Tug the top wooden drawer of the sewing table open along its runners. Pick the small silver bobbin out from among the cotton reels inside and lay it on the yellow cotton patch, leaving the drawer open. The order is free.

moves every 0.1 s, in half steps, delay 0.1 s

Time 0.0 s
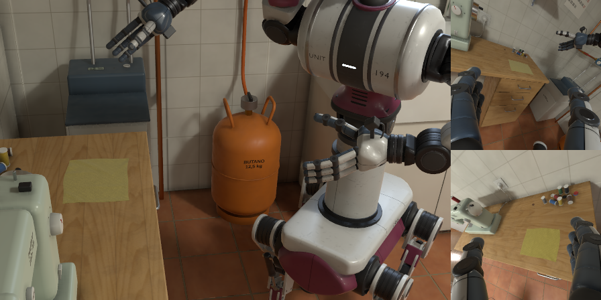C530 R441629590436550441459543580126t500425645i523574647m500574647r477574647e524547586 L553650511405513528522462590126t500576645i523426647m500426647r477426647e664586481

hold
R500502500 L500498500
Re494496502 L500490500e510500503
R500502500e492492504 L500482502e516498505
R500500500e488486507 L502476502498500502500e516490507
R500504500e484484507 L502472502e513484509
Re480480509 L500466500e513476513
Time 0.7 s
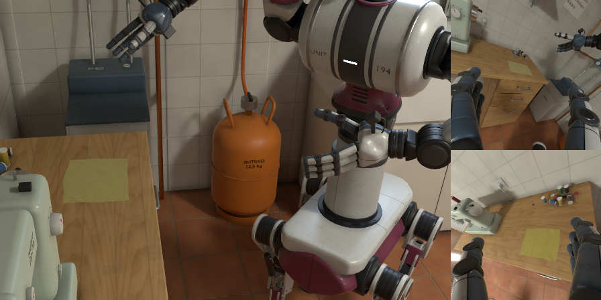C530 R441629590436549441459543580126t500425645i523574647m500574647r477574647e522545587 L553645511405513528522463590126t500576645i523426647m500426647r477426647e667584483

Re478480509 L500464500e511472513
Re478478509 L500462500e509468514
R500502500e478480507 L500462500e509468514
Re478482505 L500460500e511468511
Re478482505 L500460500e511470511
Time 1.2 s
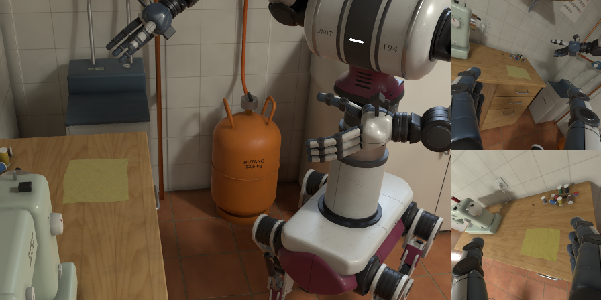C530 R441629590436549441459543580126t500425645i523574647m500574647r477574647e516539589 L553635511405513528522463590126t500576645i523426647m500426647r477426647e670576486

Re478484503 L500460498e511470509
R500500502e478484503 L500462498e508472508
Re478484501 L500468498e508474506
R502498500e478486501 L500472500502500498500e506478504
Re482488499 L500476500e508486502
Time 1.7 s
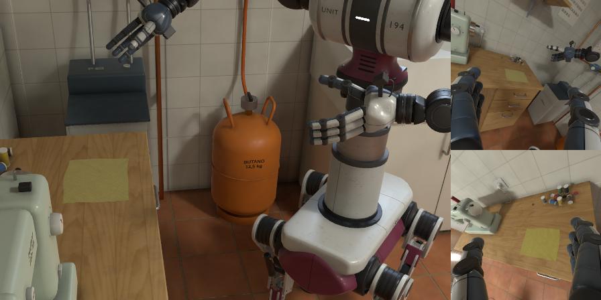C530 R441629590436550441459543580126t500425645i523574647m500574647r477574647e510535590 L553625511405513528522463590126t500576645i523426647m500426647r477426647e672569488

L500482498e508494502
R500500500 L500490498e512506499
Le510510499
hold
hold
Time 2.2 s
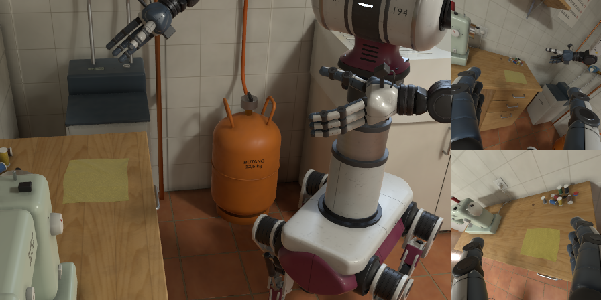C530 R441629590436549441459543580126t500425645i523574647m500574647r477574647e508534590 L553622511405514528522462590126t500576645i523426647m500426647r477426647e673570488

hold
hold
R508504498508498496500t500503500i500497500m500497500r500497500
R518512491518496491500t500511500i500489500m500489500r500489500
R531520484529496484500t500511500i500488500m500488500r500488500 L500500500
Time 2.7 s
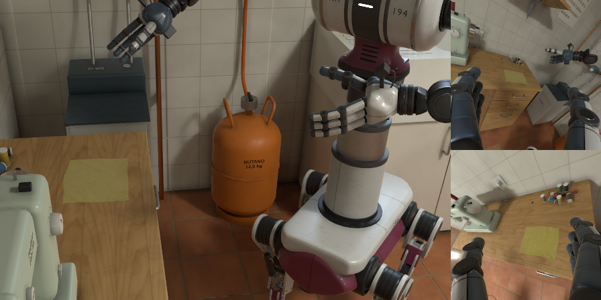C530 R442629589438553442459541582126t500427645i523571647m500571647r477571647e509534590 L553622511405514528522462590126t500576645i523426647m500426647r477426647e674570488

R541528478537496482500t500510499i500489499m500489499r500489499
R547534475543496484500t500507499i500490499m500490499r500490499e580498454
R549538475545494488500t500506500i500489500m500489500r500489500e571492472
R551542477545490488500t500506500i500488500m500488500r500488500e552482497
R549544477543488486500t500507500i500487500m500487500r500487500e529476514
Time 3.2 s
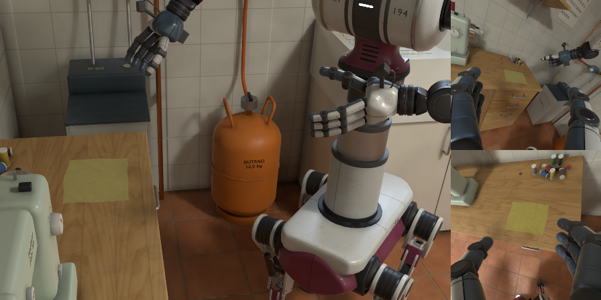C530 R455640584450579466458512590092t500441645i523551647m500551647r477551647e529532580 L553622511405514528522462590126t500576645i523426647m500426647r477426647e674570488

R547546475543486486500t500508500i500488500m500488500r500488500e511480517
R545550476541482486500t500509499i500488500m500488500r500488500
R543554478539478486500t500510499i500488500m500488500r500488500
R541558478539476486500t500510500i500488500m500488500r500488500
R539562478537474488500t500511500i500495500m500495500r500495500
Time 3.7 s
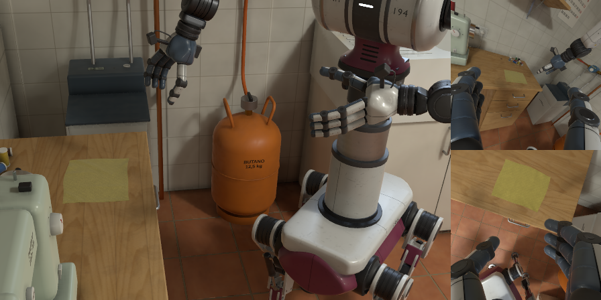C530 R468654578464593491443485581062t500453645i523533647m500533647r477533647e527530582 L553622511405514528522462590126t500576645i523426647m500426647r477426647e674570488

R537566478536472490500t500511500i500495500m500495500r500495500
R535572480534470492500t500512500
R529576480530466494500t500512500i500497500m500497500r500497500
R525582483528464498500t500503500i500497500m500497500r500497500
R519584485524462505500t500511497i500492498m500492498r500492498
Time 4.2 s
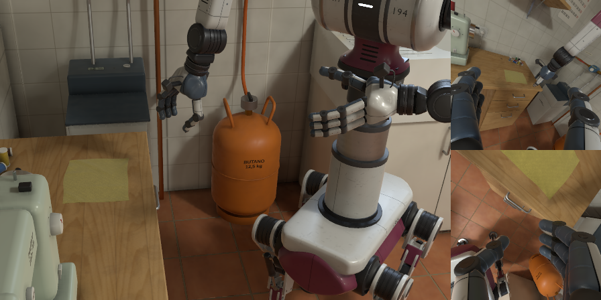C530 R475671573469595509424470557044t500467645i523528647m500528647r477528647e514538582 L553622511405514528521462590126t500576645i523426647m500426647r477426647e674570488

R516580491521464509500t500502500i500499500m500499500r500499500e549588413
R510572493515468511500t500511498i500496499m500496499r500496499e484570467
R502570494511470513500t500500501i500504501m500504501r500504501e455568488
R494578492509468520500i500503501m500503501e463584482
R492584494510466528500r500503501
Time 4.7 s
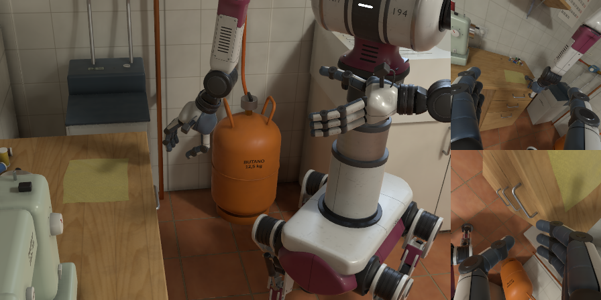C530 R477694572454588512415453523035t500473644i523526646m500526646r477526646e514564566 L552622511405514528521462590126t500576645i523426647m500426647r477426647e674570488

R488586499508466532500
R482584503504468536500
R478582505502472538500
R476576505500476538500e510632493
R478564505500480536500e500620508
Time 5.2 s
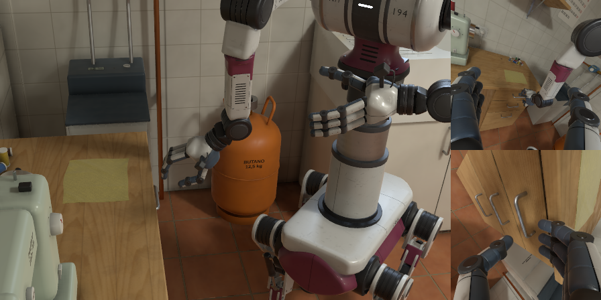C530 R473713571430572502428430501038t500471645i523527647m500527647r477527647e515590560 L553622511405514528521462590126t500576645i523426647m500426647r477426647e674570488

R478550509500486532500
R482536509499490524500
R488524505499494516500
hold
R496502502500500504500
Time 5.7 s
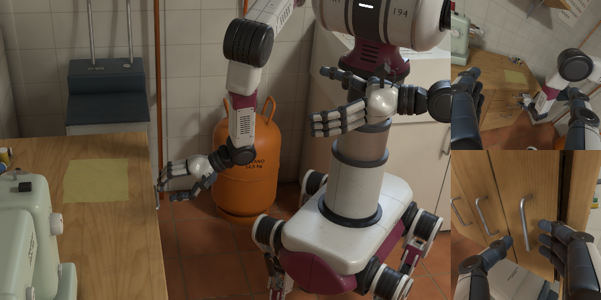C530 R468724572417555494445417496038t500471645i523527647m500527647r477527647e517613562 L553622511405514528522462590126t500576645i523426647m500426647r477426647e674570488

hold
R500500500
Rt500502500i500497500m500497500r500497500
R494506500t500505500i500494500m500494500r500495500
R484512499r500494500
R474516497t500505500i500494500m500494500r500494500
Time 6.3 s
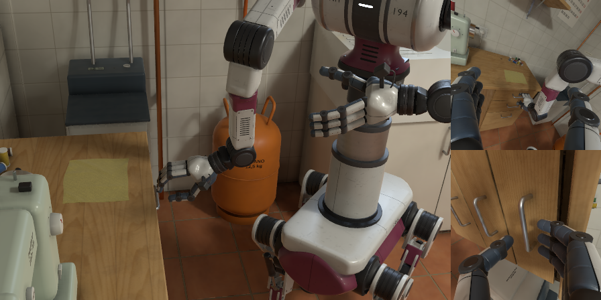C530 R467725572416554494446416496032t500474645i523523647m500523647r477524647e516615562 L553622511405514528522462590126t500576645i523426647m500426647r477426647e674570488

R470520498t500505500i500494500m500494500r500494500
R472520498t500505500i500494500m500494500r500494500
R476516497t500504500i500494500m500494500r500494500
R482512499t500504500i500494500m500494500r500494500
R486510499t500504501i500494500m500494500r500494500
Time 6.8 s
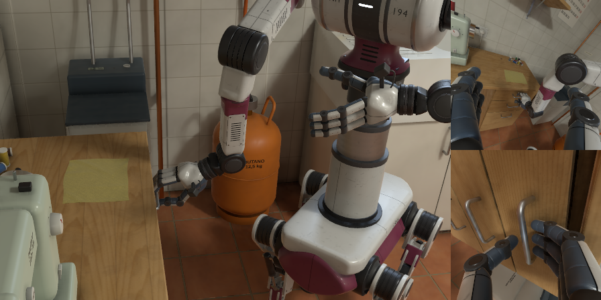C530 R461729572416554494446416495018t500480645i523516647m500516647r477516647e514619565 L553622511405514528522462590126t500576645i523426647m500426647r477426647e674570488

Rt500504501i500494500m500494500r500494500
Rt500505500i500494500m500494500r500494500
R500500500498500500500t500506500i500494500m500494500r500494500
Rt500506499r500495499
Rt500506499
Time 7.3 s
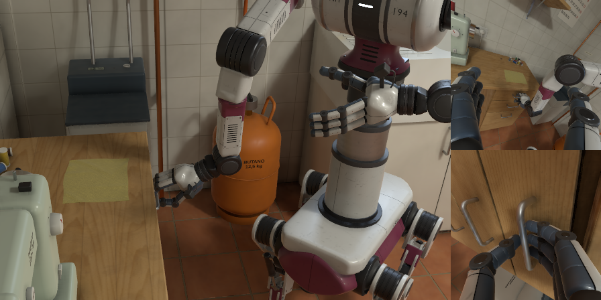C530 R459730571416554494446416496002t500486645i523506647m500506647r477507647e513620566 L553622511405514528522462590126t500576645i523426647m500426647r477426647e674570488

Rt500505500r500498500
Rt500505500r500499500
Rt500501500i500498499m500498499
R506500502500500498500t500506497i500495498m500494497r500496498
R516500503t500511494i500492497m500491496r500493497
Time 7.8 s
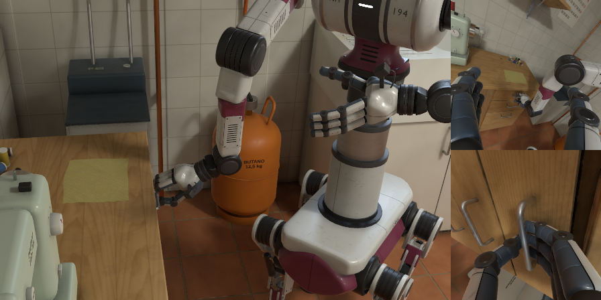C530 R459730572416554493446416496000t500491645i523504647m500506647r477505647e513620566 L553622511405514528522462590126t500576645i523426647m500426647r477426647e674570488

R528500504500500496500t500521488i500488495m500486494r500488494
R542500508502500494500t500526483i500487493m500482491r500483491
R555498509502500494500t500524485m500483492
R565498510500500494500
R573496512500502492500r500487494
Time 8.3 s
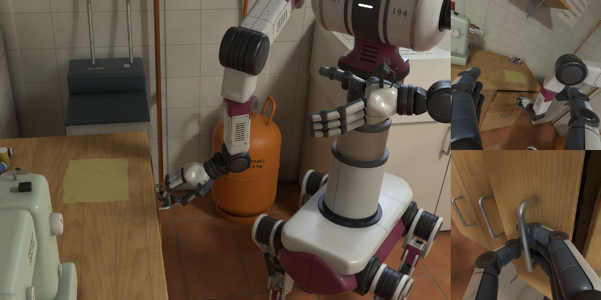C530 R469731573419558493442419495000t500495643i523495643m500506648r477500645e516618564 L552622511405514528522462590126t500576645i523426647m500426647r477426647e674570488

R581496514501502490500
R583496516501500490500i500494497m500481490
R585496515501500490500
R585496515501500490500
R585496515499500490500
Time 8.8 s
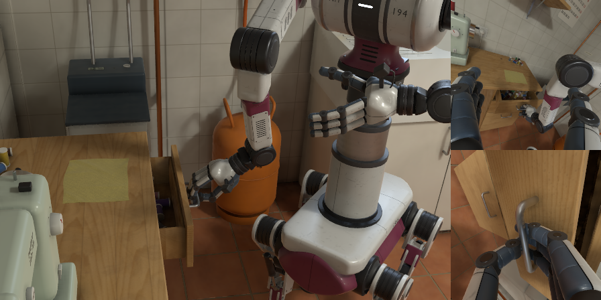C530 R487731577424565494436424495000t500495643i523494642m500506648r477499645e521617561 L552622511405514528522462590126t500576645i523426647m500426647r477426647e674570488

R585496515499502490500i500494497
R587496515501502490500e520500493
R587496517501500490500e510504497
R585496517501500490500e506506500
R585496515501502490500e506510502
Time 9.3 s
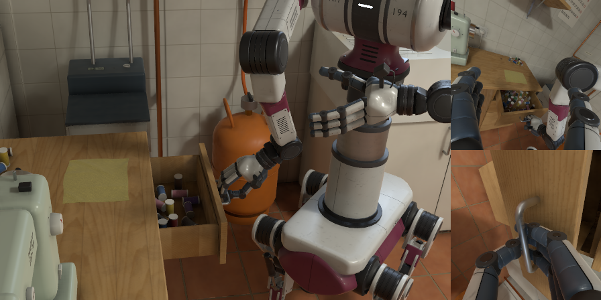C530 R508731580430571494429430494000t500495643i523493642m500506648r477499645e526617559 L552622511405514528522462590126t500576645i523426647m500426647r477426647e674570488

R585494515501502490500m500480490e506512502
R585494517499500490500e508516504
R585496517499500490500e508518504
R581494516501500490500e508518506
R573494514501500490500
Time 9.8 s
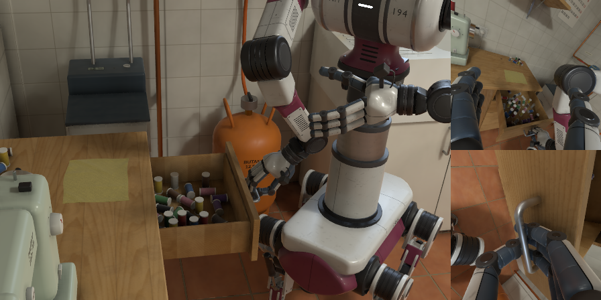C530 R531731584437577495423437494000t500495643i523493642m500506648r477499645e528623560 L552622511405514528522462590126t500576645i523426647m500426647r477426647e674570488

R563494513500500492500e508516504
R555494511500502494500
R543494510500502494500e504512504
R532494508
R520494507e498506504
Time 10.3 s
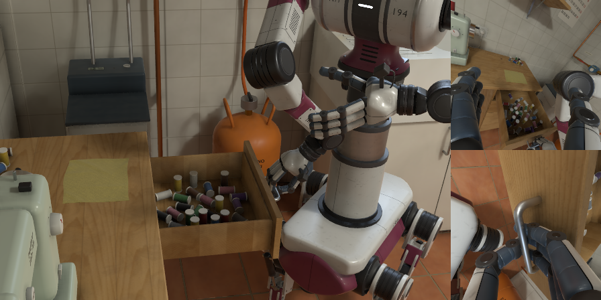C530 R541731586441580495420440494000t500495643i523493642m500506648r477498645e530626561 L552622511405514528522462590126t500576645i523426647m500426647r477426647e674570488

R512494503502500498500
hold
hold
hold
R504496504t500514492i500497498m500488495r500494497e494502502
Rt500502499i500499500m500498500r500499500e486506507
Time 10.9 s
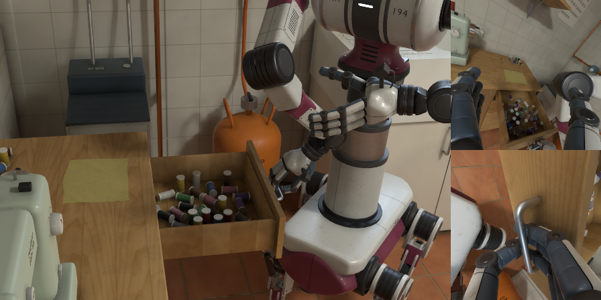C530 R543732587441581495419441494000t500495643i523493642m500507648r477498644e529627562 L552622511405514528522462590126t500576645i523426647m500426647r477426647e674570488

Rt500499500i500501500m500501500r500501500e484508509
Rt500498500i500503500m500502500r500502500e482508509
R504494502t500497499i500504499m500503499r500503499e485510511
R506492502t500494500i500510501m500507499r500509500e485510511
R512484501t500482501i500524502m500513499r500520500e485508511
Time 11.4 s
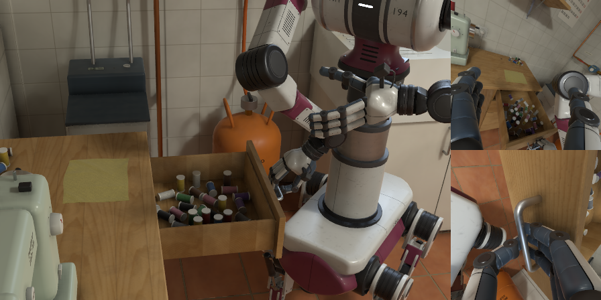C530 R543731587441581496419441494003t500491643i523499643m500511648r477505645e525629565 L553622511405514528522462590126t500576645i523426647m500426647r477426647e674570488

R520470501t500478501i500524502m500513499r500520500e492500502
R524450501t500484501i500524501m500509499r500519499
R522436501t500496500i500510501m500504499r500508500
R512426501t500502500i500502501r500500501
R500422498i500497501
